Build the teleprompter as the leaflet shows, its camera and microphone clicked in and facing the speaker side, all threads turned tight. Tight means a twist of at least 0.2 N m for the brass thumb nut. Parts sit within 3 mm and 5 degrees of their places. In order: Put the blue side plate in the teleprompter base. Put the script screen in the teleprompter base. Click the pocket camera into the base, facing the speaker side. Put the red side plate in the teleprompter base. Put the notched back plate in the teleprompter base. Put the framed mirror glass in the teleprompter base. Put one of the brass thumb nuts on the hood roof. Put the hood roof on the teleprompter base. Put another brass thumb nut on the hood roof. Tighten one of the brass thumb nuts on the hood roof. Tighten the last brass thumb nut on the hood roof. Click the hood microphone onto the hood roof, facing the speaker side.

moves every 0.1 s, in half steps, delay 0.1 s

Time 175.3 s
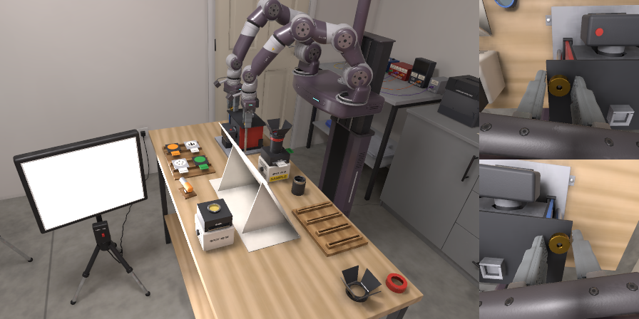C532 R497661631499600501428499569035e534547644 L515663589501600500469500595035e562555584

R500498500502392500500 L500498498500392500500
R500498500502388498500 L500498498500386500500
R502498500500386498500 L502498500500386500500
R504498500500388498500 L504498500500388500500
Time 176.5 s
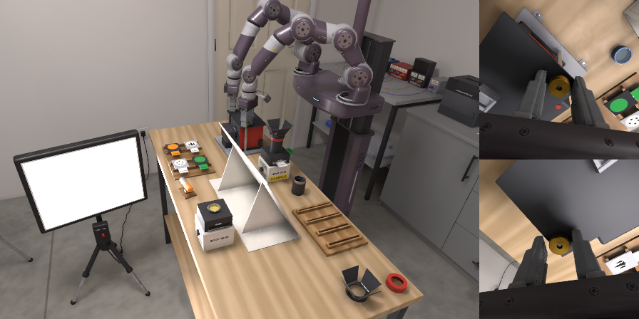C532 R496661631499600502513502401035e534547644 L514663588501600500464500407035e562555584

R502498500502388498500 L502498500500388500500
R502498500502388498500 L502498500500388500500
R502498500500386498500 L502498500500388500500
R502498500500386498500 L502498500500388502500
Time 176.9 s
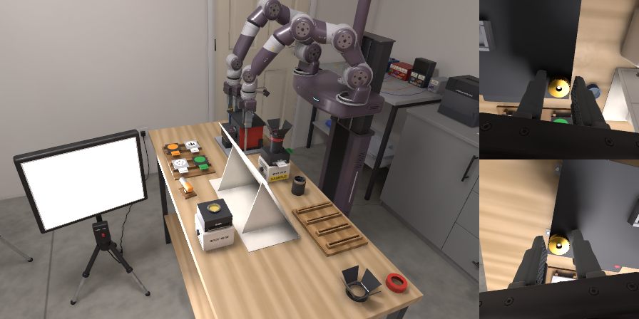C532 R496661631499600502575502434035e534547644 L514663589501600500535499406035e562555584

R502498500500388500500 L502498500500388502500
R504498500500388500500 L504498500500388500500
R504498500502390498500 L502498498502388500500
R502498500502388498500 L502498498500388502500
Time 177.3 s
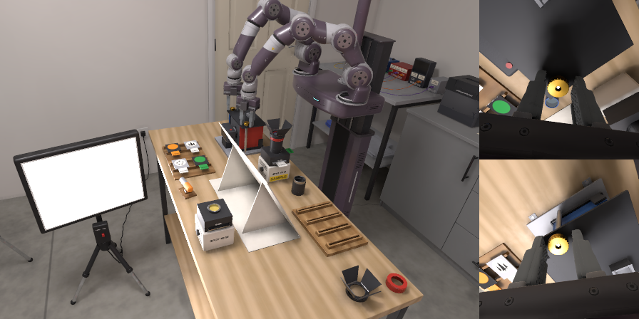C532 R497661631499600501599501511035e534547644 L514663589501600500592499462035e562555584

R500498498500386498500 L502500500500386502500
R502498500500388500500 L502500502500388500500
R504498500500388500500 L502498500500388500500
R504498500500388498500 L502498500500388500500
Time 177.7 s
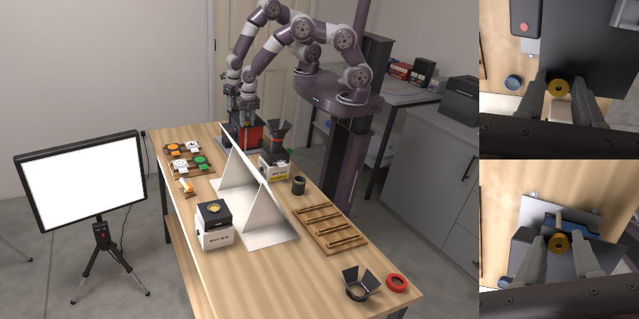C532 R497661631499600501551500586035e534547644 L514663589501600500586499551035e561555584

R502498500500386498500 L504498500500386502500
R500498500500396500465 L502498500500396502465
R502498500500440500500 L502498500500440500500
R502498500500492500500 L502498500500492500500
